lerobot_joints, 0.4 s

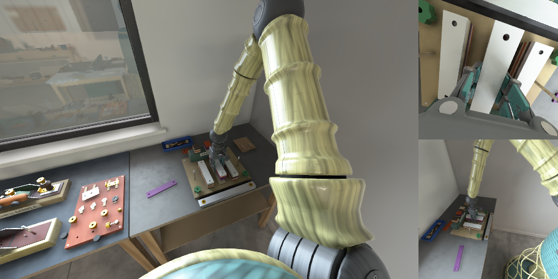R joints 134 26 -7 117 -45 -18 32, 600 -419 63, -1 0 -100, 21 98 0, 35. Torso joints 777. Base. Camera 122 -48 758, 65 -43 -63, -55 -83 0
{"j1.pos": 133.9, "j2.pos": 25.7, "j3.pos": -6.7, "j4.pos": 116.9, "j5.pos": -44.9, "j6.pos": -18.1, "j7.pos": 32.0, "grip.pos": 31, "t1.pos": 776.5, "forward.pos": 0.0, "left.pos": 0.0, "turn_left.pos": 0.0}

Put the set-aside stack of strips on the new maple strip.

{"j1.pos": 131.7, "j2.pos": 25.2, "j3.pos": -6.7, "j4.pos": 116.3, "j5.pos": -44.9, "j6.pos": -16.3, "j7.pos": 32.3, "grip.pos": 23, "t1.pos": 776.5, "forward.pos": 0.0, "left.pos": 0.0, "turn_left.pos": 0.0}
